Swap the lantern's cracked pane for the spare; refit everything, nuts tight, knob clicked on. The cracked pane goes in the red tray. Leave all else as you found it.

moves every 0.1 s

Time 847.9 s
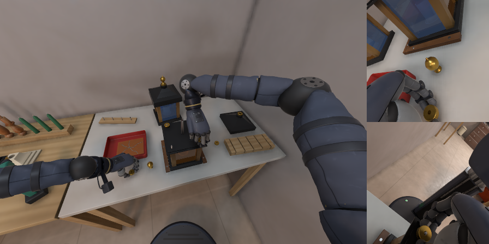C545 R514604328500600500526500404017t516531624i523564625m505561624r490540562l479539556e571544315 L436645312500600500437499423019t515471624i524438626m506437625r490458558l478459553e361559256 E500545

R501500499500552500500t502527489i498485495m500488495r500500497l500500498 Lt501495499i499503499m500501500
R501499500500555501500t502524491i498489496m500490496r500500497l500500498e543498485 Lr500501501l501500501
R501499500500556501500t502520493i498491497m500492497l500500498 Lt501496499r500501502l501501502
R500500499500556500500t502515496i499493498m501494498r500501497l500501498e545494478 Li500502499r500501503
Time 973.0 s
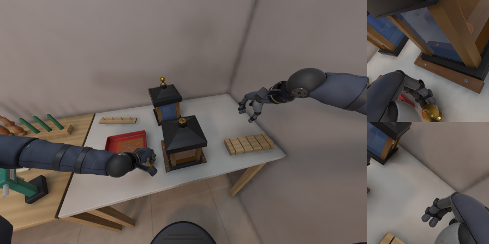C545 R563588348500600500474500597040t515519624i524574625m506574625r490541566l479539560e626534267 L457641320500600500474500403022t515473624i524436625m506435625r490458557l478459552e377559287 E500545

Lt501492498i499504499
Lt501490498i499505499m500504499r500499500
Lr500499499l500499499
hold
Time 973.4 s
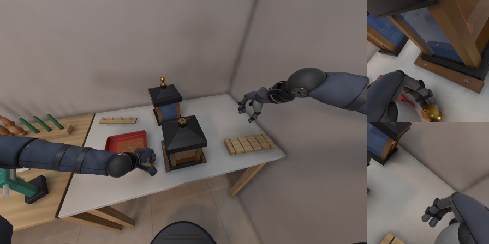C545 R563588348500600500474500597040t515519624i524574625m506574625r490541566l479539560e626534267 L457641320500600500474500403021t515472624i524436626m506435625r490457557l478459552e377559287 E500545

L500498500t501492498r500500499
L500490500t501494499i500504499m500503499l501500500
L500480501t501496499i500503499m500502499r500501501l501501501
Re500500500 L501471504t501497499m500501499r500501502l501501502e497480497
